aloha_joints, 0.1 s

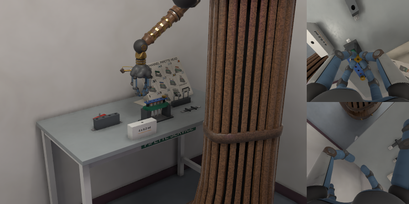R joints 59 -12 -57 121 -11 -113 -32, 471 -205 170, 0 -1 -100, 91 42 0, 32, tips 0 -25 163, 146 0 157, 0 26 163, -146 0 157. L joints -27 87 136 123 -57 -55 113, 430 391 180, 1 1 -100, 75 66 1, 19, tips 0 19 178, 19 0 178, -1 -19 178, -20 0 178. Torso joints 590. Base. Camera -1631 800 909, 91 -21 -35, -23 -97 -1
[-0.463, 1.522, 2.366, 2.153, -0.998, -0.965, 1.971, 0.10, 0.000, 0.019, 0.178, 0.019, 0.000, 0.178, -0.001, -0.019, 0.178, -0.020, 0.000, 0.178, 1.033, -0.210, -0.995, 2.105, -0.198, -1.977, -0.560, 0.16, 0.000, -0.025, 0.163, 0.146, 0.000, 0.157, 0.000, 0.026, 0.163, -0.146, 0.000, 0.157, 0.590, 0.000, 0.000, 0.000]

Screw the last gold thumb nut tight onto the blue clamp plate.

[-0.513, 1.536, 2.393, 2.227, -0.956, -0.980, 2.169, 0.02, 0.000, 0.010, 0.173, 0.005, -0.001, 0.171, -0.001, -0.005, 0.171, -0.005, 0.002, 0.170, 1.033, -0.208, -0.997, 2.105, -0.197, -1.978, -0.559, 0.16, 0.000, -0.025, 0.163, 0.145, 0.000, 0.158, 0.000, 0.026, 0.163, -0.147, 0.000, 0.157, 0.589, 0.000, 0.000, 0.000]
